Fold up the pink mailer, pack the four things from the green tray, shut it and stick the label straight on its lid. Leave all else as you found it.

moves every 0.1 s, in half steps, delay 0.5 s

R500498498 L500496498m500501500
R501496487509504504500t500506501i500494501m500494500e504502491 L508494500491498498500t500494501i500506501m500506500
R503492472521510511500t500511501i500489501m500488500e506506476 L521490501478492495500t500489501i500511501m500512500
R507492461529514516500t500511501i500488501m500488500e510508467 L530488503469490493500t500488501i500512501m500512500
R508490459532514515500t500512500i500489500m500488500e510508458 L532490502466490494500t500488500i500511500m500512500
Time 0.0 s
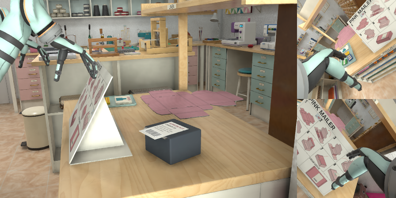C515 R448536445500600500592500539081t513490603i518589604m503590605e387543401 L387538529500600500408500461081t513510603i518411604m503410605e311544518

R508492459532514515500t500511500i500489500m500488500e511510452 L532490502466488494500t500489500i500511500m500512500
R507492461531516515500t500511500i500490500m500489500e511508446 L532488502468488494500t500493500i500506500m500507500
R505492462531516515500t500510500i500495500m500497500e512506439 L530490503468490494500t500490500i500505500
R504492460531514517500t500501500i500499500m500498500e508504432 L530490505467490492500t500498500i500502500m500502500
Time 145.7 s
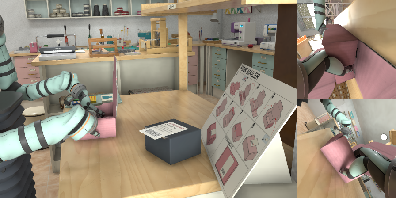C515 R455586467523580555488447584015t512527603i518554604m504555605e382571404 L450587516575566509483507598000t513466604i518456605m504457606e347570557

R498498509468500494500t501502500i500501500m500498500
R498498509466500494500
R500498506472500497500t500504499i500498499m500498500
Rt499504499i500499500
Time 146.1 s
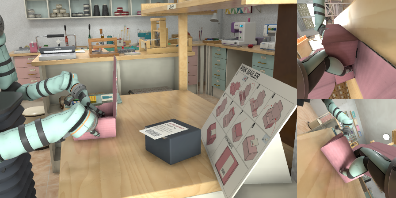C515 R455586467523583550486452586015t513527603i517555604m504555605e384570403 L450587516575566509483507598000t513466604i518456605m504457606e347570557

Rm500499500
R499498502500500500500t499502500i500501501
Lt506473486i497522486m501514491
hold
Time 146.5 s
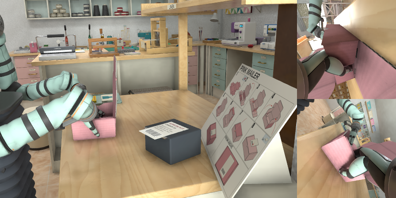C515 R455586468527592528484475596017t514526604i517556605m504554604e388569403 L450587516575566509483507598000t513466604i518456605m504457606e347570557

R500498500
Li497521487m502511493
Rt500508498i500497499m500497499
R501500496502500500500t501513496i500493498m500495498 Lm502510494
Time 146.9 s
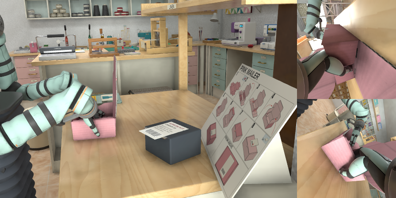C515 R455586468528593523484481597017t514525604i517556605m504554605e389569402 L450587516575566509483507598000t513466604i518456605m504457606e347570557

R500500494506500500500t501516495i500492498m500494498 Lm503508495
R500498494509500502500t501517494i500490497m500492497 Li497522487m503509495
R501498496511500501500t501519492i500488496m500490496 Lt505473486m501513492
R499498496513502501500t502520492i500487496 Lm501514491
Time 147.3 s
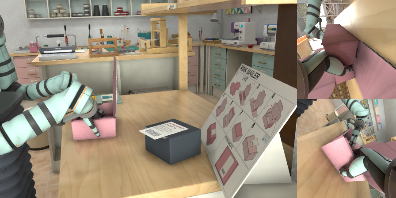C515 R455586468528593523484481597018t514525604i517557605m504554605e389569402 L450587516575566509483507598000t513466604i518456604m502457605e347570557

R499496496515500502500t502522490i499486495m500489496 Lm500516490
R500496498515500502500t502520491 Lm501514491
R500496498515500502500t502517492i499491496m500492496 Lm502512493
R500496498517500502500t502514494i500495498m500494497 Lm502511494
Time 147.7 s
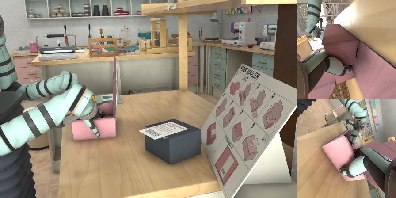C515 R456586467527592527484477596014t514529604i517555605m504555605e388569402 L450587517575566509483507598000t513466604i518456605m504457605e347570557

R500494498515500501500t503518492i500493498 Lm502510495
Rt504522489i500492497m501493497 Lm503509495
R500494498506500500500t504525487i500489496m501492496
hold
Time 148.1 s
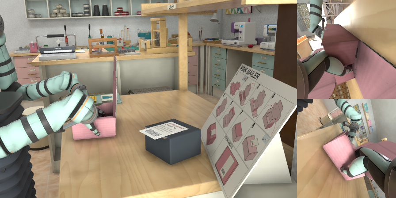C515 R456586467526590536485467593005t513532602i517549603m503551604e386569402 L450587516575566509483507598000t513466604i518456605m503457605e347570557

R498496499504498501500t504525487 Lm502512493
Ri499491496
R496496499501498496500t503521490i499494498m500494497e494504508
R496500501490502486500t503515494i499498500m500496498
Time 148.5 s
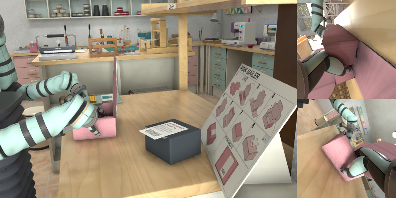C515 R456586467525587542486460591006t513531603i517549603m503550604e385570402 L450587517575566509483507598000t513466604i518456605m501457606e347570557

R497504503484504477500t502510496i500500501m500497498
R495506503483506473500t501507497i500501500
R495506503487508472500t501507498i500499500e469506499
R495506503497508472500t502511497i500494498m500492497e464504486
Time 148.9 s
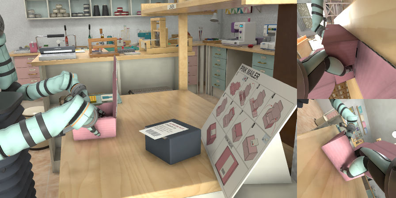C515 R456586467525587542486460591006t513531603i517549603m504550604e385570402 L450587516575566509482507598000t513466604i518456605m503457606e347570557

R497506503503506472500e464502486
R497504503503504479500t502511497i500496499
R496506501502504483500e476502496
R498506500502504483500i500497499m500493497
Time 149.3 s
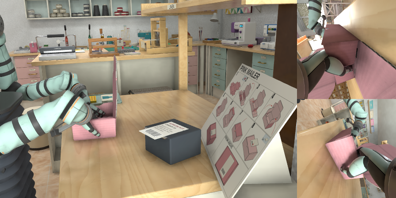C515 R456587466542586530485474595006t514532602i517551604m504551604e380571404 L450587516575566509483507598000t513466604i518456605m503457606e347570557

R498506500501502485500t501511496
R498502500500500492500t500512496i500496499m500495499
R499500502
R499500502m500494498
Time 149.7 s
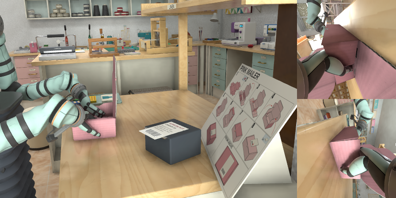C515 R456587467557577529485476596006t514532603i517549603m504551604e374572402 L450587516575566509483507598000t513466604i518456605m503457606e347570557

hold
hold
Lt502484494i498513494m501507496
L499502502500502500500t500499500i500501500m500501500
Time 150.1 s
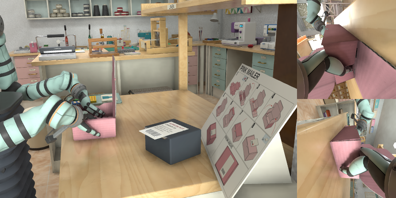C515 R456586467560575528486476596006t515532603i518549604m504551605e372572401 L450587516574566509483507598000t513466604i518456605m503457606e348571557

Lt500501500i501499500m500499500
L500502502t501501500i502499500m500499500
L500500502500502500500t501501499i501498499m500498499
Lt500502500i501498500m500497500
Lt500508500i501491500m500490500
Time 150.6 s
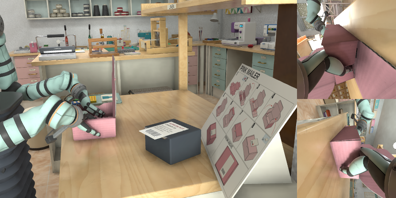C515 R456586467561574528485476596006t515532604i518549604m504551605e372572401 L450587516574567509483507598000t513466604i516455605m503457606e347571557

L498498500499502502500t500512500i500490501m500489500
L494486508497502513500t500512499i499493500m501492499
Rt498512495m500493497 L491474515494502526500t500510499e529488524
L488466511492504533500t500501500m501499500e540482529
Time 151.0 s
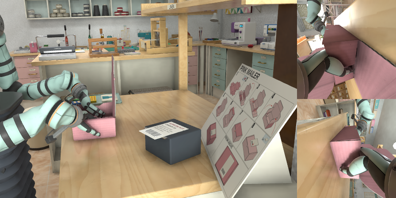C515 R456586467561574528485476596006t515532604i518549604m504551605e371572401 L450587517574567508484506598002t513468604i518453605m503455605e348570558

L487460507490504533500t500497501e548478537
L489456505490504533500e551474539
L488454503490504535500
R500502500499500496500 L488456503488504536500
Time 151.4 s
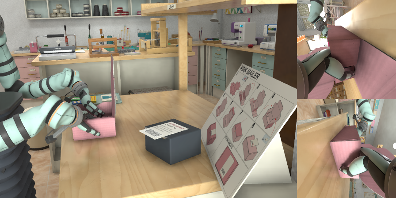C515 R456586467561574528485476596006t515532603i518549604m504551605e371572401 L449586518568573506484507599023t513480604i518444605m503444605e350569560

L489460507488504534500
L489464523482504527500
L491472539473504517500
L493478555467504508500e478494520
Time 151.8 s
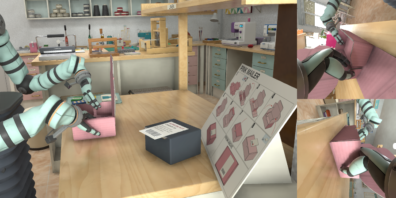C515 R456586467561574528485476596006t514532603i518549604m504551605e371572401 L446578519548588498485510598023t513479605i518444605m504444605e359565567

L494482565464502505500e471498515
L492488568464502505500e471496515
L493496570466502502500e476498512
L493514570465500500500
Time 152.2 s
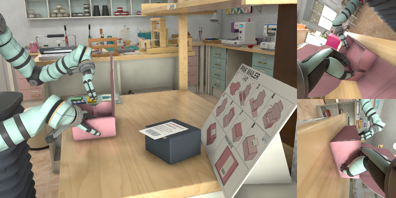C515 R456586467561574528485476596006t514532603i518549604m504551605e371572401 L443570522527595486485519597022t513478605i518444605m504444605e368557576

Rt500511496 L489532571465500498500
L489542571466500494500
L490546566468500494500
L493530539481500497500
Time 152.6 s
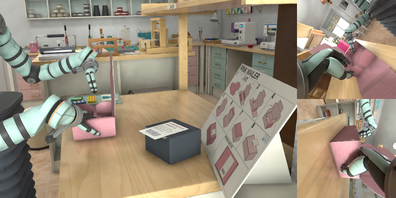C515 R456586467561574528485476596006t514532603i518549604m504551605e371572401 L441567536523589460486544589022t513478605i518444605m504444605e362556581

hold
L498500499
hold
L498502499
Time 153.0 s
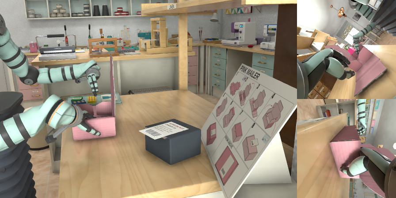C515 R456586467561574528485476596006t514532603i518549604m504551605e371572401 L439574551526574437487567573022t513478605i518444605m504444605e358557581

L493520496500498500500
Rt500512496i500495498m500491496 L488540493
L492542492500498500500
L497532488
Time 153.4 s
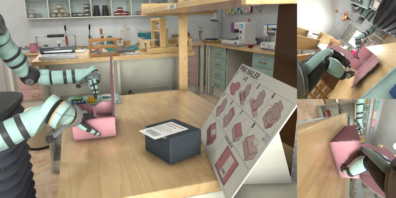C515 R456586467561574528485476596006t514532603i518549604m504551605e371572401 L439576554526570433488571570022t513478605i518444605m504444605e358557581

L500516484
L503504479
L504498474
L502492475
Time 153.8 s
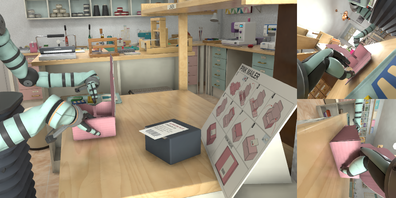C515 R456586467561574528485476596006t514532603i518549604m504551605e371572401 L437583554527570434487571569022t513478605i518444605m504444605e357558579

L502472477
L502450477
L502440475
L503442472500500500500
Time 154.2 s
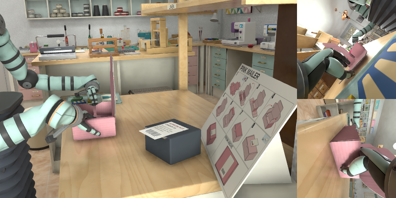C515 R456586467561574528485476596006t514532604i518549604m504551605e371572401 L438586550527570434487571569021t513478605i518444605m504444605e358560576

L506444468502500501500
L507448461504500501500t500498499
L505454455506500500500
L506458451508500500500t500497499e515502492
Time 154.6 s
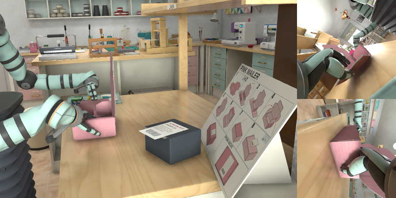C515 R456586467561574528485476596006t514532604i518549604m504551605e371572401 L439579545527570434487571570023t513479605i518444605m504444605e356561575

L507464447513500501500e520500491
L508470442515500502500t500497500e526496496
L508476440517500504500e530494497
L507484438522500505500e536494495
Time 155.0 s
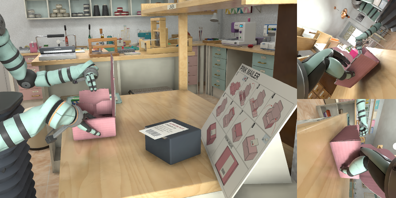C515 R456586467561574528485476596006t514532604i518549604m504551605e371572401 L440568537527573437486568572023t513480605i518444605m504444605e357560577

L509492438526500504500
L510502440530500505500
L508510442534500506500
L507518447536500505500
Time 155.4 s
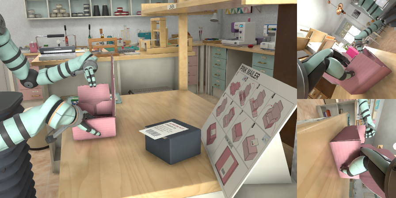C515 R456586467561574528485476596006t514532604i518549604m504551605e371572401 L442561525525580445485559579022t512478604i518444605m504444605e361560576

L507528453536500505500
L505532462532500506500e544490477
L502520477519500503500
L498506492506500500500
